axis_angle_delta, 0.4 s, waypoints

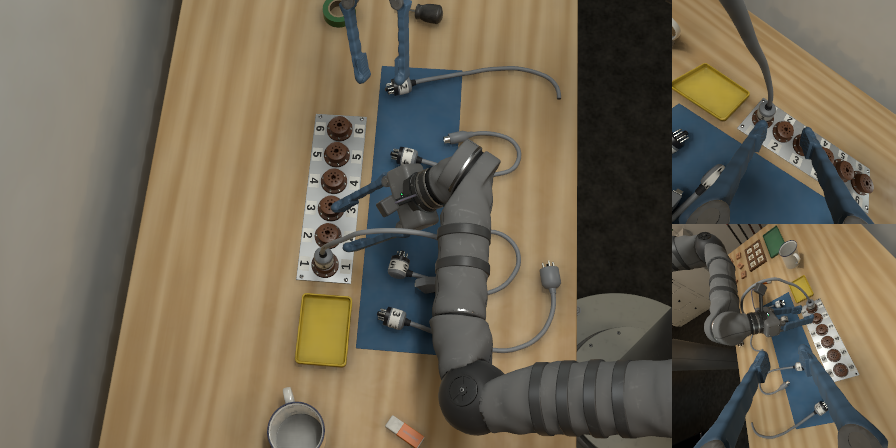R 640 -68 288, -30 55 -78, 95 11 -28, 45. L 635 105 76, 67 32 -67, 59 -77 22, 52. Camera 378 610 1498, 18 -33 -93, -93 -37 -5

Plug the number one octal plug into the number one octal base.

right position: 0.0 0.0 0.0
left position: 0.2 -3.0 3.5; rotation: -0.68 -0.34 0.65 15.6
